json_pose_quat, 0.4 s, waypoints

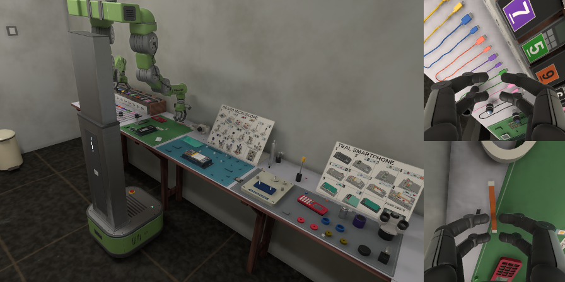R 511 -36 21, -1 0 -100, -95 -32 0, 13, tips 19 -15 131, 18 15 131, -18 15 131, -18 -14 131. L 364 490 142, 0 0 -100, 81 -58 0, 19, tips 19 17 131, 18 -17 131, -18 -17 131, -18 17 131. Base. Camera -815 -1389 807, 71 55 -45, 64 -77 7
{"right": {"position": [0.511, -0.036, 0.021], "rotation": [0.000, -0.811, 0.585, 0.003], "gripper": 0.013, "thumb": [0.019, -0.015, 0.131], "index": [0.018, 0.015, 0.131], "middle": [-0.018, 0.015, 0.131], "ring": [-0.018, -0.014, 0.131]}, "left": {"position": [0.364, 0.490, 0.142], "rotation": [0.001, -0.890, -0.456, 0.002], "gripper": 0.019, "thumb": [0.019, 0.017, 0.131], "index": [0.018, -0.017, 0.131], "middle": [-0.018, -0.017, 0.131], "ring": [-0.018, 0.017, 0.131]}, "base": [0.000, 0.000, 0.000]}

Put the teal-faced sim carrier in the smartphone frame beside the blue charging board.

{"right": {"position": [0.505, -0.037, 0.049], "rotation": [0.004, -0.753, 0.657, 0.006], "gripper": 0.017, "thumb": [0.019, -0.017, 0.131], "index": [0.018, 0.017, 0.131], "middle": [-0.018, 0.017, 0.131], "ring": [-0.018, -0.016, 0.131]}, "left": {"gripper": 0.018, "middle": [-0.018, -0.016, 0.130], "ring": [-0.018, 0.016, 0.131]}}
